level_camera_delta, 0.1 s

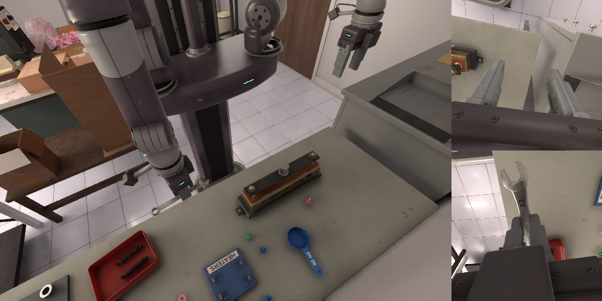R -158 481 271, 0 100 0, 56 0 -83, 13. L 342 344 598, -1 100 1, 87 1 48, 60. Base. Camera 1436, -7 76 65, 100 9 0

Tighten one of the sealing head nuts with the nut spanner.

R537481519500516500487 L500500500500500500500 B500500500
